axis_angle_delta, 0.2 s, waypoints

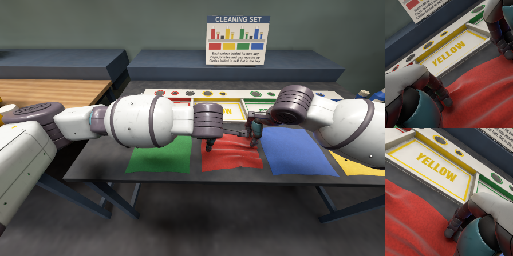R 629 -257 38, -16 1 -99, 98 -8 -16, 38, tips 22 29 153, 30 87 155, 6 88 154. L 609 -68 40, 0 0 -100, -100 7 0, 50, tips 22 -24 153, 30 -95 155, 6 -94 154. Base. Head 0 46. Camera 241 0 502, 70 0 -72, 0 -100 0

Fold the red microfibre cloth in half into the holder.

right position: 0.7 0.0 -0.5; rotation: 0.00 1.00 0.00 2.0; gripper: 2.7; thumb: 0.1 1.1 -0.2; index: 0.0 -0.8 -0.2; middle: 0.0 -0.4 -0.1
left position: 0.1 0.0 0.0; gripper: 4.2; thumb: 0.0 -0.4 0.0; index: 0.0 0.6 0.0; middle: 0.0 0.6 0.0
head: 0.1 0.0
